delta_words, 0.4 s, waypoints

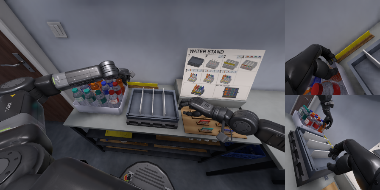R 206 436 286, -36 86 37, -60 -52 62, 16, tips 15 31 124, 24 62 125, 7 62 125, -10 41 66, -21 39 59. L -113 427 508, 4 99 16, -21 16 -97, 16, tips 15 -31 125, 24 -63 125, 6 -63 125, -10 -40 66, -21 -39 60. Base. Head 19 45. Camera 586, -1 74 67, 100 2 0

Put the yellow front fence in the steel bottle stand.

R right 38 up 3 near 61 tipaway 12 cw 20 tipleft 8t500500500i499501500m500500500r500500499l501500499 L right 55 down 80 away 100 tipaway 3 ccw 5t500500500i500500501m500500500r500500500l500500500
